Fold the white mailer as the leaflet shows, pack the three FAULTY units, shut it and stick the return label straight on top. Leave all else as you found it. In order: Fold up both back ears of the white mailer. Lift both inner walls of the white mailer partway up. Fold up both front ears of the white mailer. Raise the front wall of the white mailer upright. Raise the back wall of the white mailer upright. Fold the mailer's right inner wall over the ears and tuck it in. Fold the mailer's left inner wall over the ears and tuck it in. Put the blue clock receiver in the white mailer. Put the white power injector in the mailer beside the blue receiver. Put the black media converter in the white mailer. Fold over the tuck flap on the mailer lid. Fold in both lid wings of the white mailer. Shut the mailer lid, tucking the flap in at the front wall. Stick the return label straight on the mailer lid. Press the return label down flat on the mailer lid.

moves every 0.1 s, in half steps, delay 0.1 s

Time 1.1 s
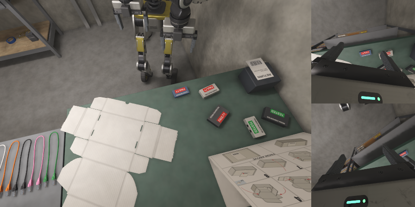C566 R468609393500600500598500481110e404571422 L515617365500600500598500481110e573574407

hold
B503500500
B511500500
B523500500
B535500500
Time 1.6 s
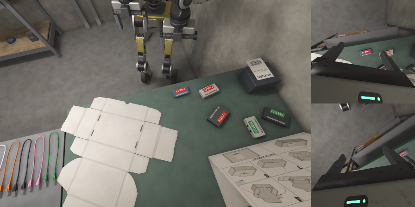C566 R467609391500600500598500481110e404571421 L515616363500600500598500481110e573574405

B545500500
B553500500
B559500500
B564500500
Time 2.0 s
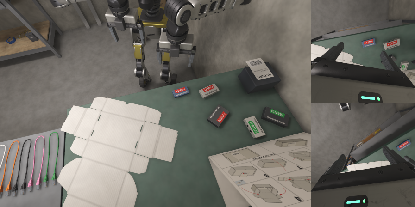C566 R463609371500600500598500481110e400571403 L511616343500600500598500481110e569574387

B567500500
B567500500
B566500500
B562500500
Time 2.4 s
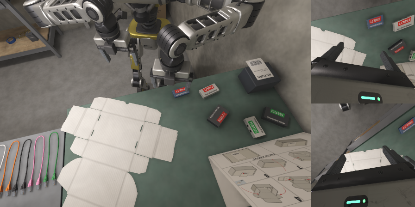C566 R458609343500600500598500481110e395571375 L505617315500600500598500481110e564574360

B557500500
B550500500
B541500501
B531500501
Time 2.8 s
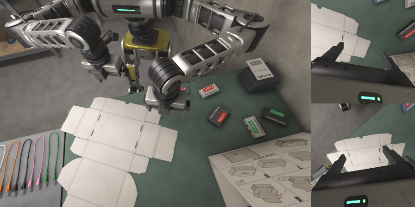C566 R453609319500600500598500481110e390571351 L500617292500600500598500481110e559574335

B520500500
hold
hold
hold
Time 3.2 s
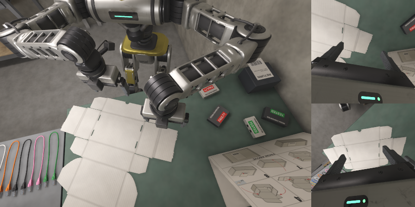C566 R452609312500600500598500481110e388571341 L499617284500600500598500481110e557574326

hold
hold
hold
hold
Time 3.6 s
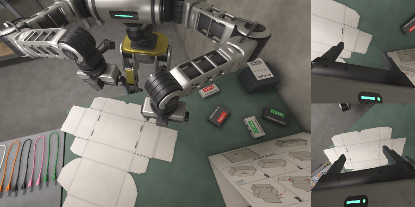C566 R452609313500600500598500481110e388571342 L499617285500600500598500481110e557574326

R500504500 L500504500
R500516500e500516500 L500516500e500516500
R500534500e500534500 L500534500e500534500
R500546500e500544500 L500546500e500544500
R500548500e500546500 L500548500e500546500
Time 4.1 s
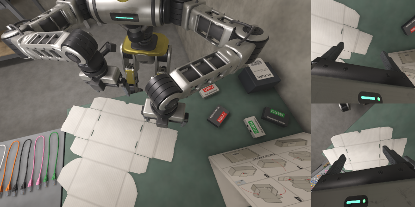C566 R452613313500600500598500481110e388575342 L499620285500600500598500481110e557578326

R500544500e500546500 L500544500e500544500
R500534500e500538500 L500534500e500540500
R500518500e501520502 L500516500e500522500
L500504500
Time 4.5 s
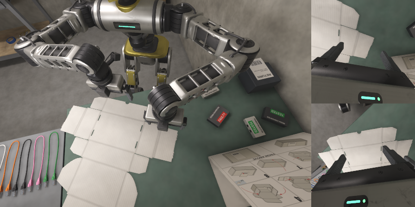C566 R452622313500600500598500481110e388584342 L499630285500600500598500481110e557587326

hold
hold
hold
R463516472499502498500e472494511 L480512477498502501500
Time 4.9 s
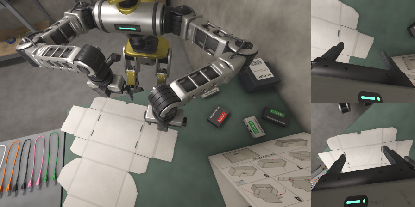C566 R452622313500600500598500481110e388585342 L499630285500600500598500481110e557588326

R425530444496502498484e452502517 L459522452498504504483
R405538428496504498500e447518518 L447528441
R409540430498504497477e458528513 L450526442498502504486
R410538432498504497500e464524514 L453526442498504504500
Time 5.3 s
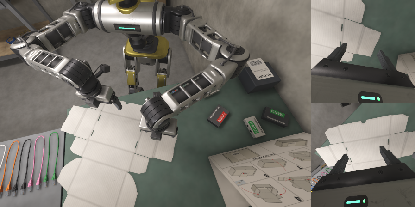C566 R439628303501600498598498479094e380586345 L492634277498600499598501479093e549589322

R407536431496504498500 L452526441498504504500
R407538431496504498500 L450526442498504504500
R410536432496502498500 L451524443496504505500
R410536432496502498500 L451526443496504505500
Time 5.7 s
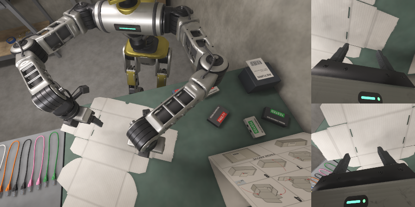C566 R420636289504600496597496476082e374591347 L482639265495600499597504477082e534592317

R411540434494504499497 L454530444498504504497
R425556444 L464544456498502504497
R442566454497502499500 L476552470
R471546474 L490538485
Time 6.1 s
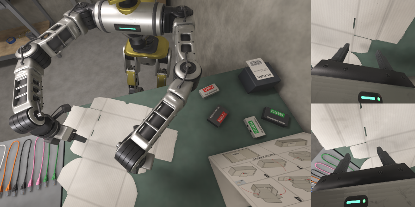C566 R402645275505600494596494474079e375596346 L472646254492600498596507474079e517596315

R492518491
hold
hold
L499500498
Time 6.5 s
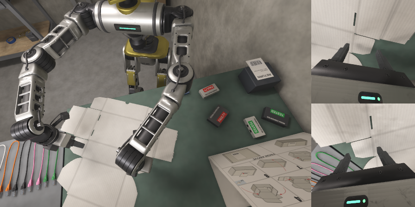C566 R398651272505600493596493474079e376599345 L471651252492600497596507474079e513598315

hold
hold
R502518499 L498518501499502498500
R504536499501500502500 L497538502
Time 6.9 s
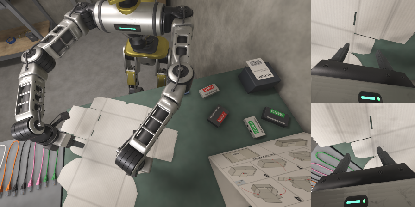C566 R398651272505600493596493474079e376599345 L471651252492600497596507474079e513598315

R504548499 L497548502501500497500
R504542499499500503500 L497542499
R502526499 L497526499499500498500
hold
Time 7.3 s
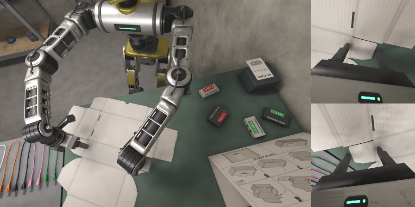C566 R398659272504600493596495474079e377603345 L470659252494600497596505474079e511602316

hold
hold
R506512498 L494510502
R512508497 L488508503
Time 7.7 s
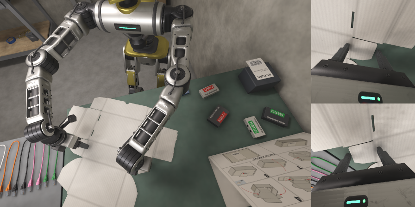C566 R398659272502600493596496474079e377603345 L470659252495600495596504474079e511602316

R518506495 L482504505
R521504496 L480502506
hold
R515502497499500496500 L488500503
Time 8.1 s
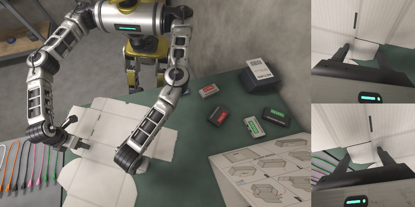C566 R400659271502600494596497474081e378603344 L469659253495600496596503474081e510602316

R515494497 L488494503
R515486497 L488484503
R517474496 L484474505
R519468497 L481468508
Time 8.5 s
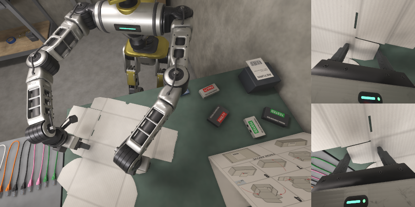C566 R400658271502600494596497473081e379602344 L469658252495600496597503474081e510601316

R523468495 L477468508
R524470494 L474472508
R523482495 L478484507
hold
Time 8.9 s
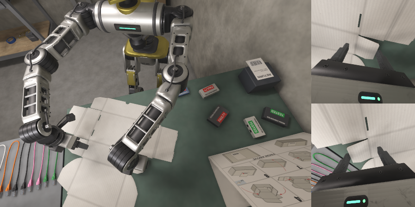C566 R401652271501600494596497473082e380599343 L467652253496600496597503474081e508598316

L486504504
hold
R511504498 L488506503
R498514501500500493500 L500516500503502508500
R489526505499500491500 L512528497504502509500
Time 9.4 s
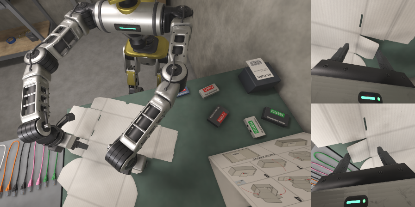C566 R402651271501600494596497473081e381598343 L467651253496600496597503474081e508597316

R486536504498500489500 L514538496502500511500
R492536503497500488500 L508536497502500511500
R500522500497500488500 L500522500502500511500
R508504497496500491500 L492504503504500509500
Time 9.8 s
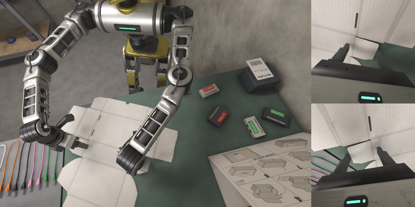C566 R400657272508599493596491474079e376602345 L469657252490599497596509473079e513601315

R509484496495500489500 L491482504504500514500
R511470498495500482500 L491470504505500518500
R512462497495498477500 L488464503505500523500
R514464496493500478497 L486464504507500522500
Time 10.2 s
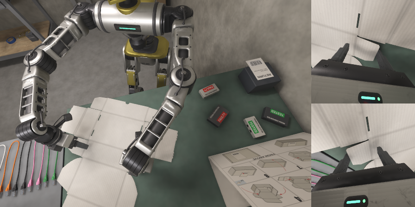C566 R400655271517598490595481474080e374603347 L468655253480598500595519474080e515601315

R516468495494500480500 L483468504506500520497
R519470497495500482492 L480470506504502517490
R532470494496500486500 L468470509504502514500
R545472488498500489484 L455470512505500511485
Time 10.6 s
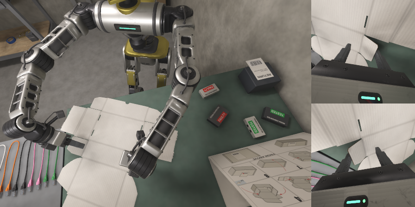C566 R403648271530594486591467475071e371602348 L466648253467594503591533475070e518600315

R554484484498498489500 L445484514502500511500
R557502484497500488491 L443504516503500512491
R555520486495500484500 L443522516505500516500
R551532486495500482494 L449532514505500518494
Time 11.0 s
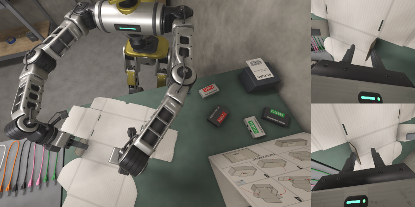C566 R414645268538591484588459476046e375602346 L455645256459591506588541476047e513600315

R542542487496500486500 L459542510503500515500
R531544489497500492500 L469544508
R518530495 L483530504
R504510499500500500500 L497508502
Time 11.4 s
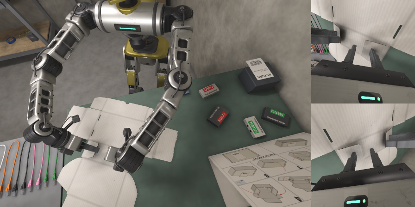C566 R423653265546587482584450477040e378608345 L446653259451587508584549477041e511606316

R489486502502500511500 L511486498498500489500
R477470505507500522500 L522470493496500479500
R472468509509500528500 L528468491492500474500
R471480510507500529497 L531480492491500472496
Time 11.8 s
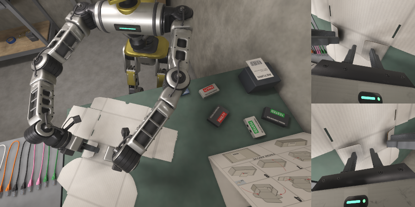C566 R421651266540590484587457477040e379606344 L448651258458590507587543476041e509603316

R465492509507500529500 L534490490492500469500
R459496510509500528496 L538494489492500469497
R455498512510500529500 L543498489491500472500
R455492512507500529497 L546494487492498474497
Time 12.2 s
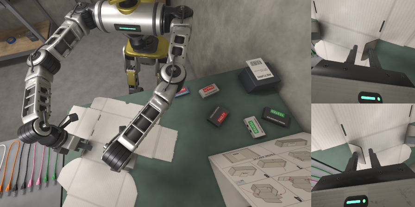C566 R414648268520597489594478475033e382600342 L455648256478598501594522474034e506598316

R459462515505500518500 L547462491495500482500
R459434522503500508510 L544432498498500489510
R454444542502500503500 L560444511499500496500
R447476561502500503521 L576476525501500497518
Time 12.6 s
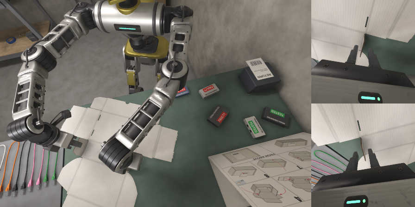C566 R405640271506600493596492474032e380594343 L465640254492600497596507474035e509593316

R440500573 L591500534
R442508579503500501513 L592510538503500498512
R444524582504500499500 L589526542
R449540579506500498514 L582540542506500498515
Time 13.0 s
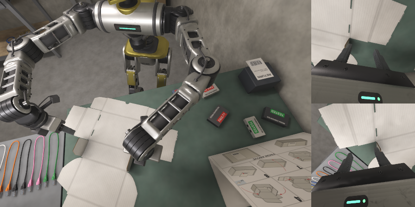C566 R393638286504600494596494474066e363594355 L483638261494600497596505474065e533592317

R455554574506500498500e445518562 L577554541506500498500e584518526
R461560568506500498500 L567562540506502498500
R476546547504500499500 L545546528
hold
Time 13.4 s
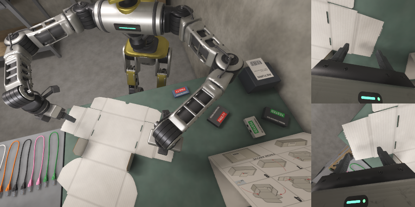C566 R383648302505600497596494474080e350598368 L499649270495600500596505474080e551596322

L503502501
hold
R500500500 L500500500
R500514500 L497512499
